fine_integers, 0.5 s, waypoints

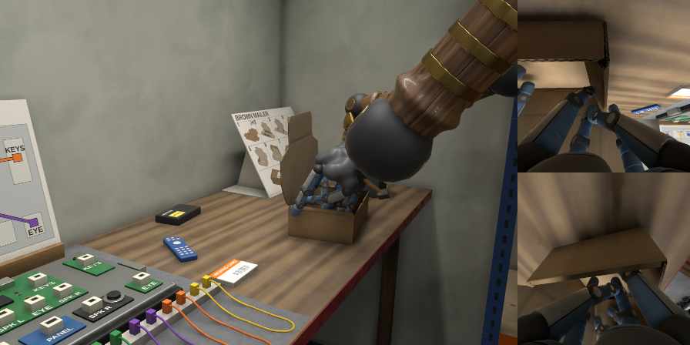R 825 -48 37, -6 30 -95, -89 43 19, 0, tips 0 28 160, 28 4 189, -1 36 190, -32 4 190. L 747 120 71, 45 31 -84, -89 27 -38, 0, tips 0 -28 159, 30 -7 189, -1 -38 191, -32 -4 190. Base. Camera -33 815 401, 80 -56 -22, -57 -82 1
82545,-4759,3727,-15647,25559,4427,0,0,2793,15981,2847,438,18890,-100,3590,19002,-3232,357,18959,74738,11986,7128,-16206,19918,-618,0,0,-2781,15946,2969,-681,18856,-79,-3773,19104,-3214,-371,18991,0,0,0

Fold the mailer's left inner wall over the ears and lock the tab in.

82586,-5068,2258,-15702,25279,4313,0,0,2996,15796,6873,-2702,18929,-101,3319,18959,-3206,364,18952,74881,11868,4092,-16344,19837,-1560,0,0,-2875,15800,3366,-271,18999,-80,-3390,18972,-3202,-379,18989,-17,14,5
